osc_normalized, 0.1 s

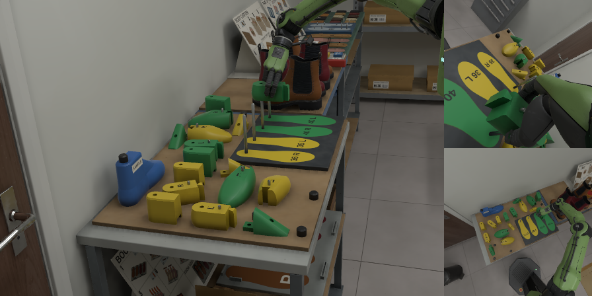R 412 -597 167, 24 -12 -96, 41 91 -2, 50, tips 15 14 125, 24 79 125, 6 79 125, -10 43 55. Base. Camera 727 1118 746, -7 -91 -41, -99 11 -7

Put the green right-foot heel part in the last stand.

[-0.003, 0.000, -0.077, 0.000, 0.000, 0.000, 0.26, 0.000, 0.000, 0.000, 0.000, 0.000, 0.000, 0.000, 0.000, 0.000, 0.000, 0.000, 0.000, 0.000, 0.000, 0.000]
